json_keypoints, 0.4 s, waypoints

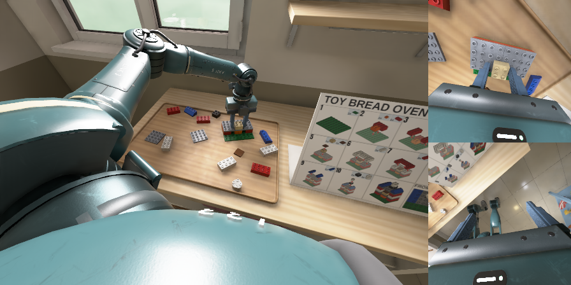R 397 -264 329, 0 0 -100, 0 -100 0, 110. L 543 296 55, 0 -1 -100, 73 -68 1, 41. Base. Head 40 48. Camera 91 51 495, 52 43 -74, 64 -77 0
{"right": {"points": [396.9, -263.6, 448.6, 396.8, -198.5, 328.6, 396.7, -328.5, 328.6]}, "left": {"points": [543.0, 297.3, 175.2, 565.3, 275.3, 55.3, 520.3, 317.1, 55.0]}, "base": [0.0, 0.0, 0.000], "head": [0.697, 0.833]}

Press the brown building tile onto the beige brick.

{"right": {"points": [396.3, -263.7, 449.3, 396.3, -198.6, 329.3, 396.3, -328.6, 329.3]}, "left": {"points": [543.0, 296.9, 181.0, 565.3, 274.8, 61.2, 520.3, 316.7, 60.8]}, "base": [-0.1, 0.0, 0.000]}
